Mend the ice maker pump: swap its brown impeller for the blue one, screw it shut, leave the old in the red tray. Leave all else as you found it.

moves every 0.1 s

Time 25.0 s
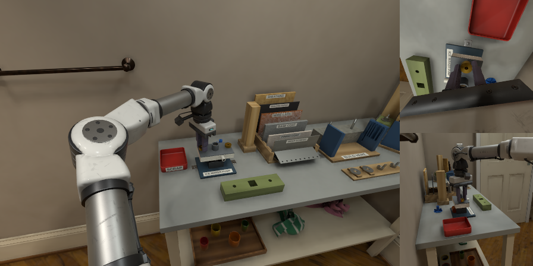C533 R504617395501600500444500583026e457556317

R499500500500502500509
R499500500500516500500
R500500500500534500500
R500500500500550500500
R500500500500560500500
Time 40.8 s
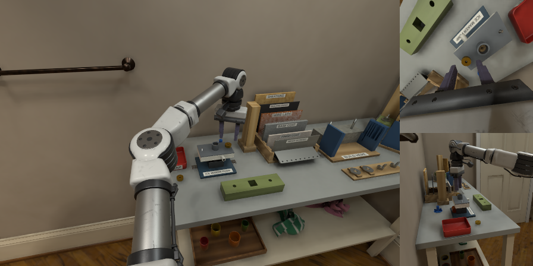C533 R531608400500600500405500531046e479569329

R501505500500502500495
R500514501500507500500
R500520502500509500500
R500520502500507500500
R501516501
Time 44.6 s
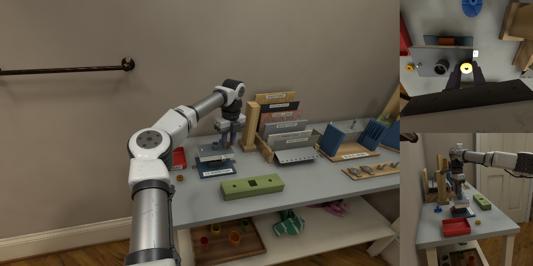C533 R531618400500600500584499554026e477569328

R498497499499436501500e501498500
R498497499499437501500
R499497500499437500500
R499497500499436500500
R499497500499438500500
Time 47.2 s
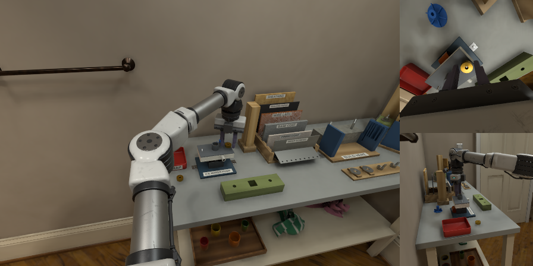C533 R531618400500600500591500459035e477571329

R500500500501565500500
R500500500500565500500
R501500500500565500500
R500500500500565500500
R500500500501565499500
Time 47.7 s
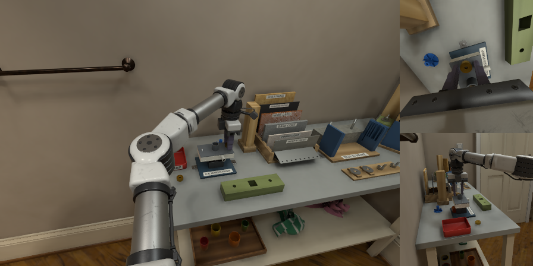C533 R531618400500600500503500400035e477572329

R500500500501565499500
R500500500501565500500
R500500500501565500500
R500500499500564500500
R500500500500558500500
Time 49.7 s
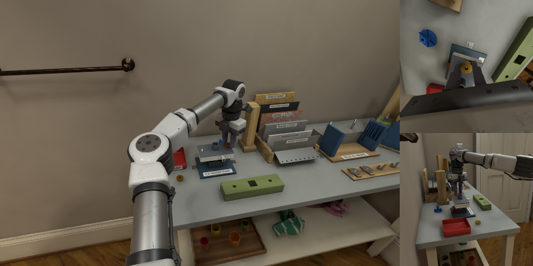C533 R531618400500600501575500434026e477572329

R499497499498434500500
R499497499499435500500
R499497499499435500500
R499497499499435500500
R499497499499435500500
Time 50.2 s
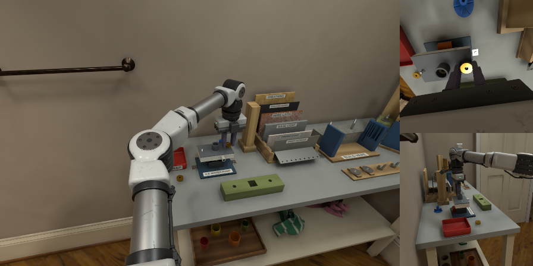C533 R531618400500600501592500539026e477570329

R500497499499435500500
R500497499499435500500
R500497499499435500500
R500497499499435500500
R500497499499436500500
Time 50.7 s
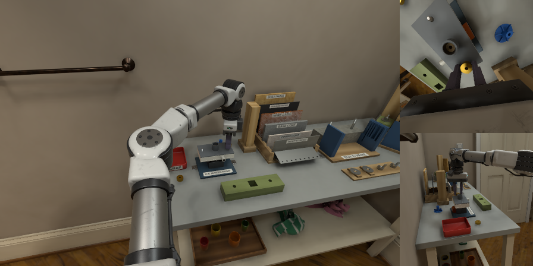C533 R531618400500600501505499600026e477568328

R500497499499444500500
R500497500499454500500
R500497500499473500500
R500497500499489499500
hold
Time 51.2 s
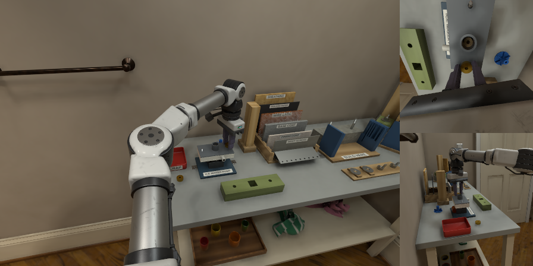C533 R531618400500600500453500588026e478566328

hold
R500499500500500500510
R500500500500502500509
R500501500500516500500
R500501500500533500500
R500501500500550500500
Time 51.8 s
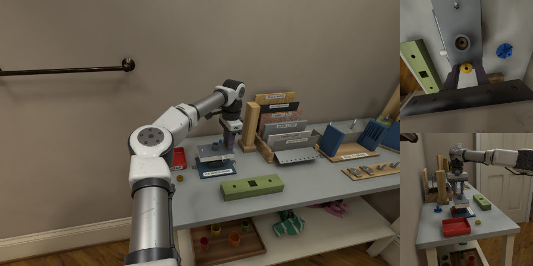C533 R531618400500600500480500598035e478567328

R500500500501559500500
R500500500501564499500
R500500500500565500500
R500500500500565500500
R501500499501565500500
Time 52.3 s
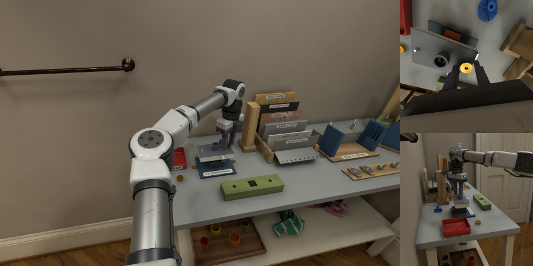C533 R531618400500600500578500562035e478569329

R500500499501565499500
R500500500501565500500
R500500501501565500500
R500500500501565500500
R499500500500565500500
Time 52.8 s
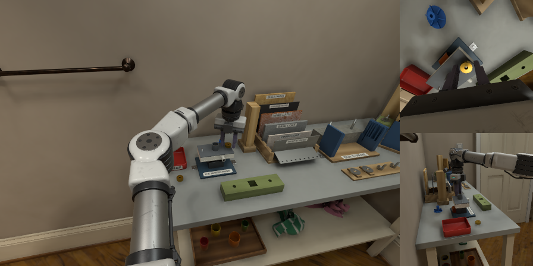C533 R531618400500600500590500456035e477570329

R499500500500565500500
R500500500500565500500
R501500500501565499500
R501500500501565499500
R500500500501565500500
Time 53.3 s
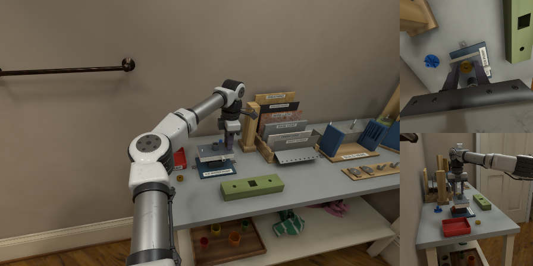C533 R531618400500600500500500400035e477572329

R500500500501565500500
R500500500501565500500
R500500500500565500500
R500500500500563500500
R500500500500556500500
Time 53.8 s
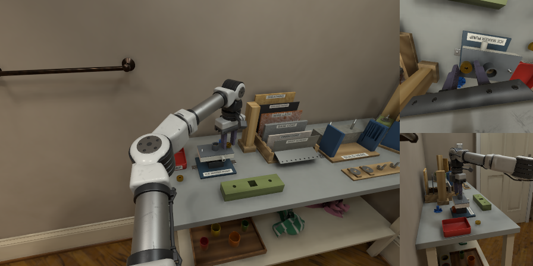C533 R531618400500600500411500455035e477573329

R499500499501546500465
R500500499501528500500
R500500500500508500500
R500500501500485500500
R499500500499467500500
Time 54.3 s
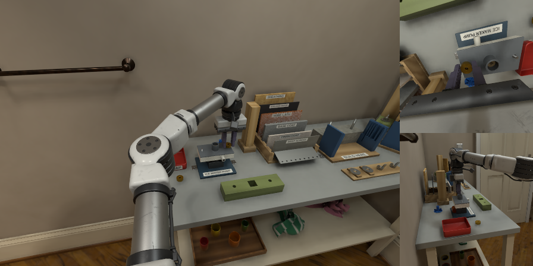C533 R531618400500600500404500473026e477573329

R499499500499451500500
R499499500499440500500e501501501
R499498500500435501500
R499498500499434501500
R498497500499434500500
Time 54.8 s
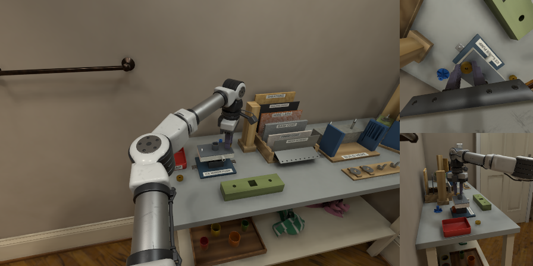C533 R531618400500600500473500404026e477573329

R498497500499434500500
R498497499499434501500
R498497499499434501500
R498497499498434501500
R498497499498434500500
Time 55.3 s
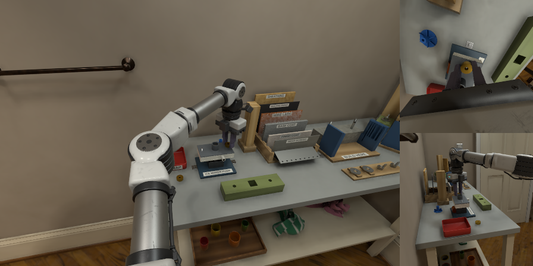C533 R531618400500600501575500434026e477571329

R498497498498434500500
R499497498499434500500
R499497498499434500500
R499497498498434500500
R499497498498434500500
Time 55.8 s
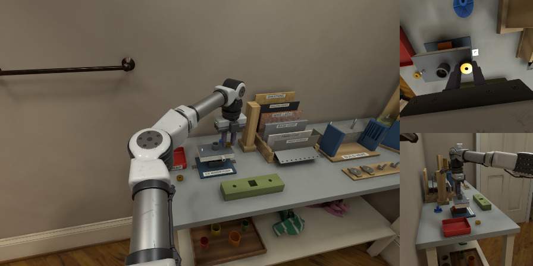C533 R531617401500600500592500539026e477569328

R500497498499435500500
R500497498499435500500e500498500
R500497498499434500500
R500497499499434500500
R501497499499436500500
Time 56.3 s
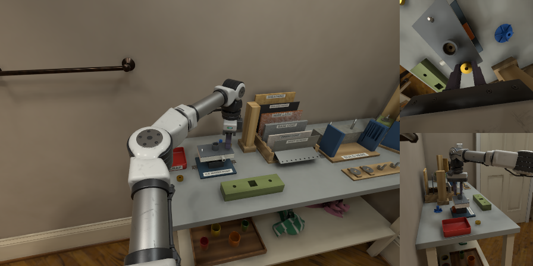C533 R531618400500600500505500600026e477568328

R501497499499444500500
R501497500499454500500
R501497500499473500500
R501497500500489500500
R501497500500498499500
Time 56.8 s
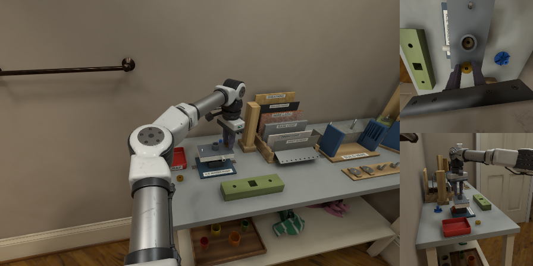C533 R531618400499600500453500588026e478566328

hold
hold
R501499500500500500510
R501500500500503500500
R501501500500517499500
R501501500500534499500
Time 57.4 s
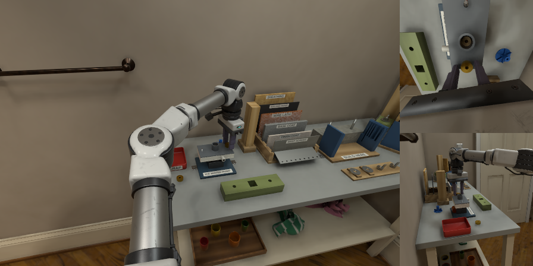C533 R531618400500600500465500594036e478567328

R499501500501550500500
R499500500501559500500
R500500500501564500500
R500500500500565500500
R500500500500565500500
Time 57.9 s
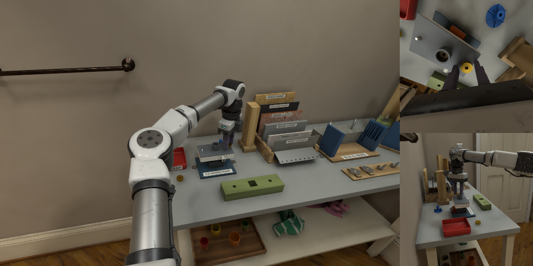C533 R531618400500600500563500578036e477569328

R500500500501565500500
R500500500501565499500
R500500500501565500500
R500500500501565500500
R500500500501565500500
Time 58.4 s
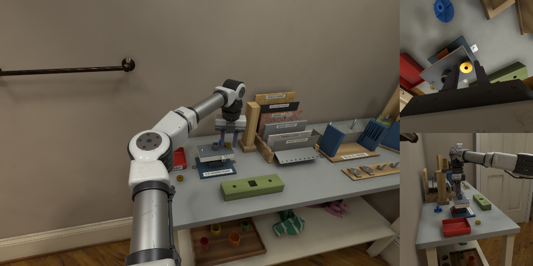C533 R531618400500600500597500477036e477570329

R499500500500565500500
R499500500500564500500
R500500500500565500500
R500500500501565500500
R501500500501565500500
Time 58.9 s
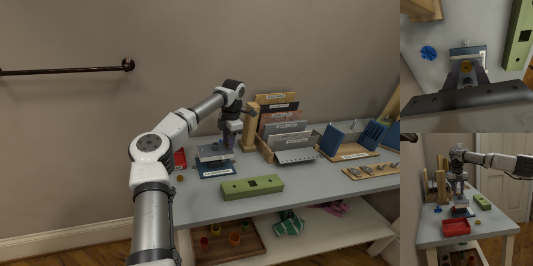C533 R531618400500600500522500402036e477572329

R500500500501565499500
R500500500500565500500
R500500500500565500500
R501500500501565500500
R500500500501563500500
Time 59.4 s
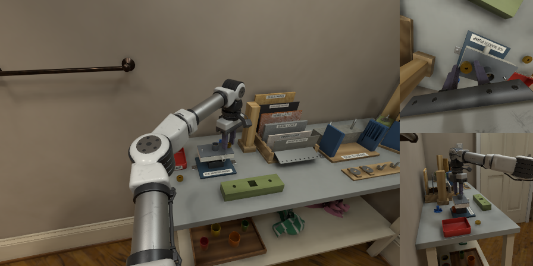C533 R531618400500600500422500438036e477573329

R499500500501557500500
R500500500500547500465
R500500500500528500500
R500500500500508500500
R500500500500485500500
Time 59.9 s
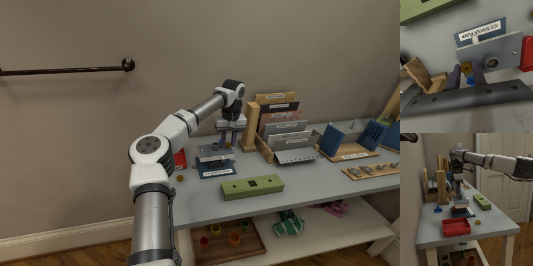C533 R531618400500600500401500485026e477573329

R500499500499467500500
R499499500499450500500
R499498500499441500500
R499498500499436501500e500501499
R499498500499435501500
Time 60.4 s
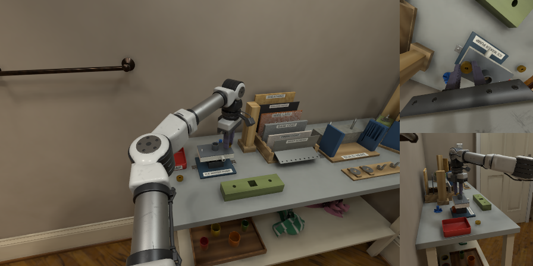C533 R531618400500600500443500418026e477573329

R499497500499435501500
R499497499499435500500
R499497499499435500500
R499497499499435500500
R499497499499435500500
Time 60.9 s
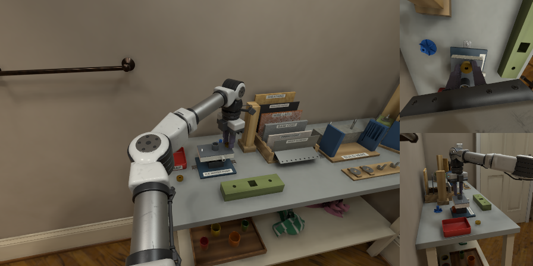C533 R531618400500600501558500419026e477572329

R499497499498435500500
R499497499498435500500
R499497499498435500500
R499497499499435500500
R499497499499435500500
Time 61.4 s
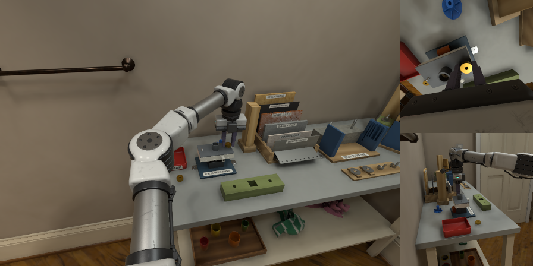C533 R531618400500600500599500517026e477570329

R499497499499435500500
R500497499499434500500
R500497499499434500500
R500497499499435500500
R500497499499435500500
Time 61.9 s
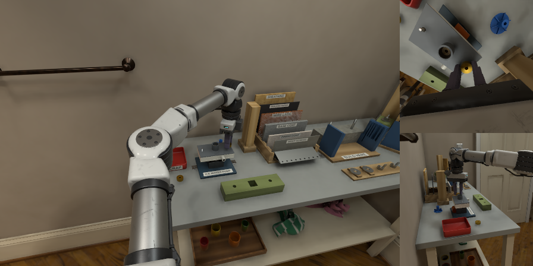C533 R531617400500600501528499596026e477568328

R500497499499437500500
R500497499498444500500
R500497500498454500500e503498499
R500497500499472500500
hold
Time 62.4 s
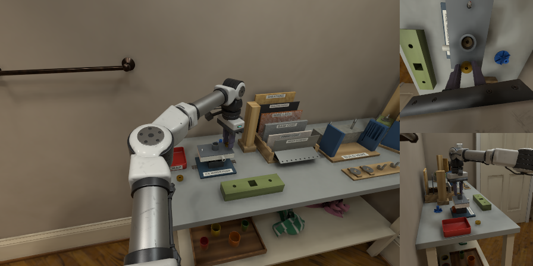C533 R531617400500600500454500589026e478566328

hold
hold
R500499500500500500510
R500501500500502500509
R500501500500516500500
R500501500500533500500
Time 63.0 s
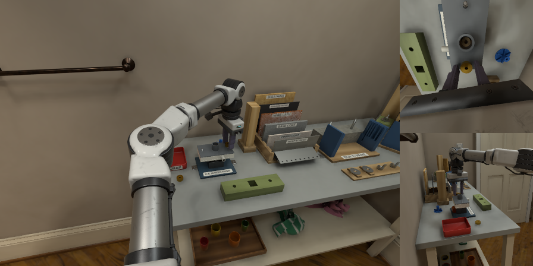C533 R531617400500600500466500594035e478566328

R500501500500549500500
R500501500500559500500
R500501500501564500500
R500500500501565500500
R500499500501565500500
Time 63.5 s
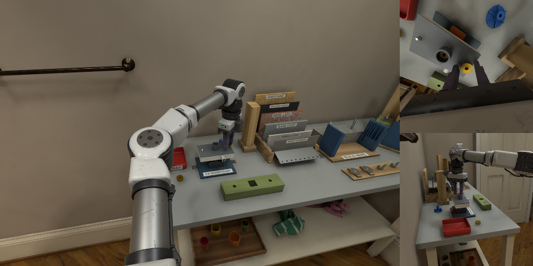C533 R531617400500600500563500578035e477568328

R500500499500565500500
R500501499500565500500
R500500500500565499500
R500499500501565499500
R500500500501565500500
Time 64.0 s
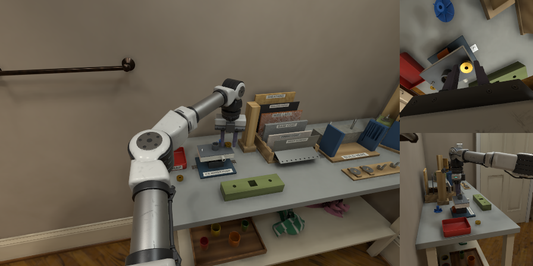C533 R531617400500600500597500477035e477570329

R500500500501565500500
R500500500500565500500
R500500500501565500500
R500500500501565500500
R500500500501565500500
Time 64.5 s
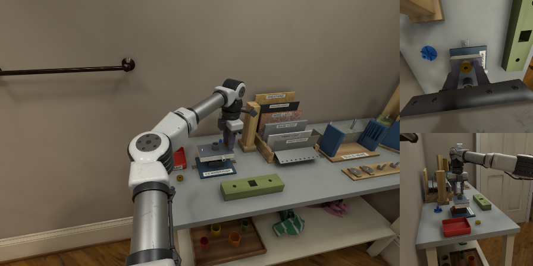C533 R531617400500600500522500402035e477571329

R500500500500565500500
R500500500500565500500
R500500500500565500500
R500500500501565500500
R500500500501563500500
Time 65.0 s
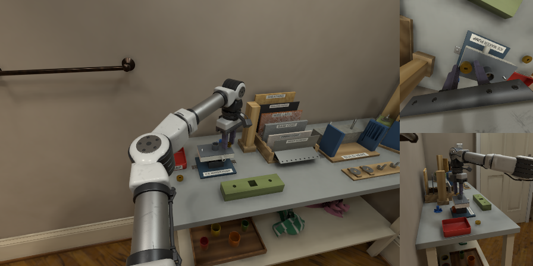C533 R531618400500600500422500438035e477572329

R500500500500556500500
R500500500500546500466
R500500500500527500500
R500500500500508500500
R500500500500485500500
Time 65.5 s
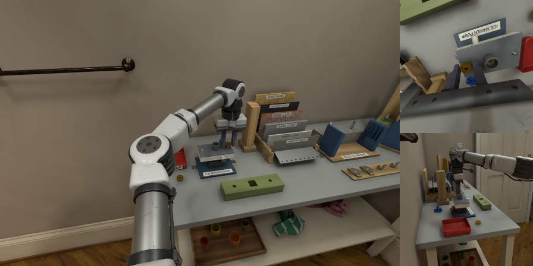C533 R531617400500600500401500484027e477573329

R500499500500467500500
R499499500499451500500
R499498500499441500500
R499498500499436500500e500500500
R499498500499435501500
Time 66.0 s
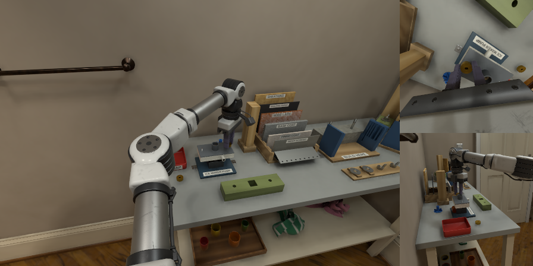C533 R531617400501600500452500412026e477572329

R499497500499435501500
R499497499499434501500
R499497499499434500500
R499497499499435500500
R499497499499435500500
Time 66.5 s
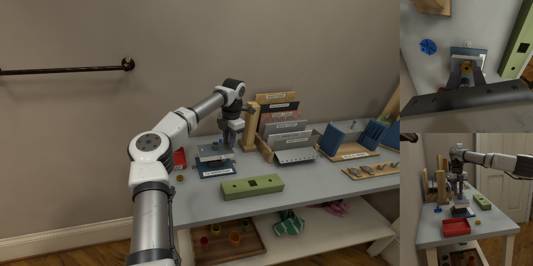C533 R531617400500600501559501419026e477571329

R499497499498435500500
R499497499498435500500
R499497499498435500500
R499497499499435500500
R499497499499435500500
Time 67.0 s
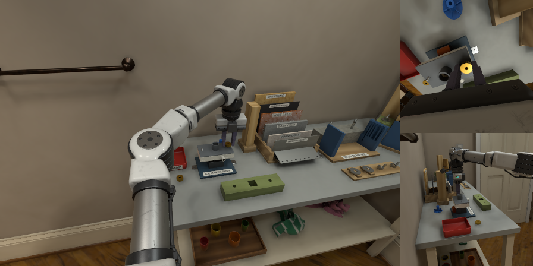C533 R531617400500600501598500517026e477569328

R499497499499435500500e501497500
R500497499499435500500
R500497499499435500500
R500497499499435500500
R500497499499435500500
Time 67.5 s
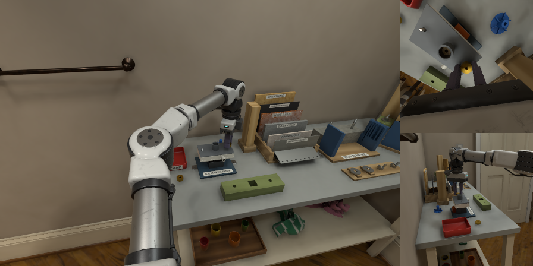C533 R531617400500600500527500596026e477568328

R500497499499436500500
R500498500499443500500
R500500500499454500500
R500500500500473500500
R500500500500489500500
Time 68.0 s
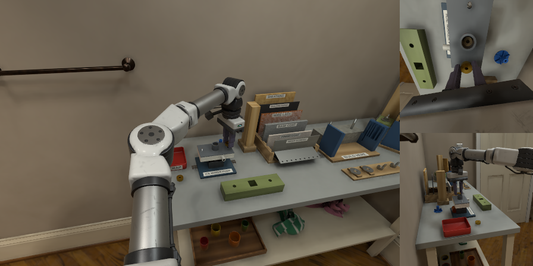C533 R531616400500600500453500589026e478565328

R500500500
hold
hold
R500494500
R502490499500504500500
R511488493500522500500
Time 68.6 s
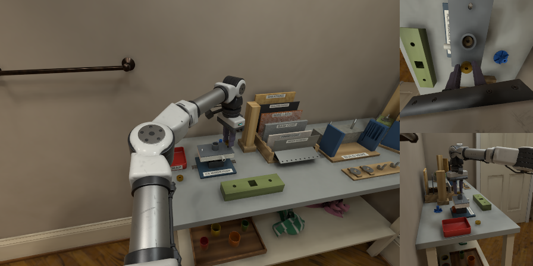C533 R531614400500600500454500589026e478564328

R521493487500542500500
R529505483501554500500
R532517481501557500500e505514505
R532525481500558500500
R531527482500558500500
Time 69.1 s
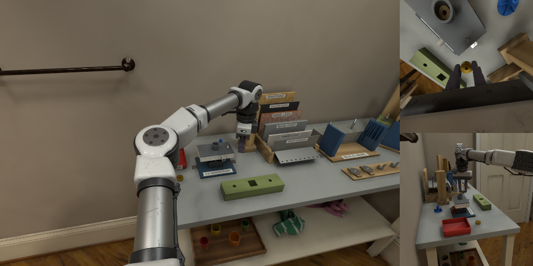C533 R545618392500600500538500593026e481568329

R528530484500558499500
R526532485500556499500
R518531489501549499500
R511526493501540500500
R504516497500524500500
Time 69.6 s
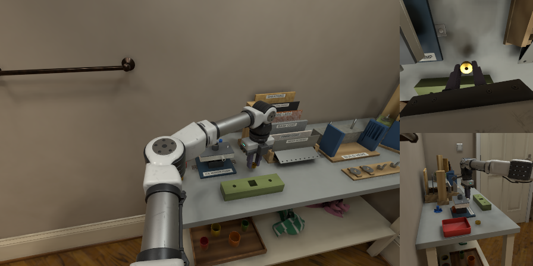C533 R555633386500600500596500529026e484576331

hold
hold
hold
hold
R499507501
R499514500501500500500
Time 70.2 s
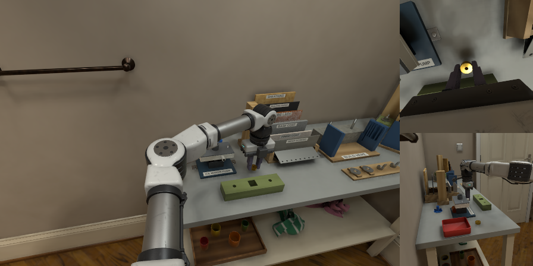C533 R556635386500600500598500521026e484578331

R499516500
R499511500500501500517
hold
R500502500500500500500
hold
